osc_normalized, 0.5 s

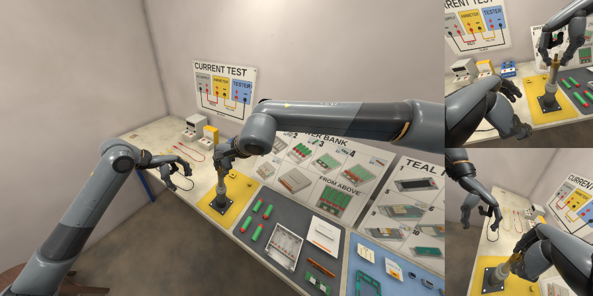R 490 28 204, -6 13 -99, 89 45 1, 16, tips 16 27 123, 25 61 125, 6 58 125, -14 43 57. L 483 175 150, -20 -42 -89, -91 41 2, 60, tips 17 -8 124, 27 -85 125, 6 -85 125, -13 -40 66. Base. Head 3 38. Camera 136 4 574, 79 4 -61, 5 -100 0

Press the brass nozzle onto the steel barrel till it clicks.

[0.001, -0.005, -0.042, 0.000, 0.000, 0.000, 0.98, 0.000, 0.000, 0.000, 0.000, 0.000, 0.000, 0.000, 0.000, 0.000, 0.000, 0.000, 0.000, 0.000, 0.000, 0.000, 0.000, 0.000, 0.000, -0.24, 0.000, 0.000, 0.000, 0.000, 0.000, 0.000, 0.000, 0.000, 0.000, 0.000, 0.000, 0.000, 0.000, 0.000, 0.000, 0.000, 0.000]
